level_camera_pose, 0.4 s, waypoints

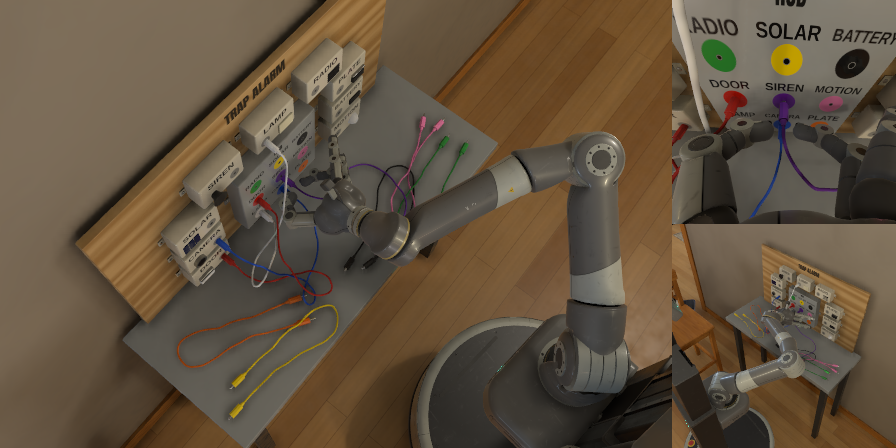R -49 1341 637, -70 42 58, 63 -1 77, 23, tips 0 -25 158, 30 125 157, 0 21 160, -30 125 157. Base. Camera 1490, 2 92 38, 100 -3 0
R488835409430542558563499577023t500500500i500500500m500500500r500500500 B500500500

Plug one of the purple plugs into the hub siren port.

R488836409428539558563500578022t500501500m500501499
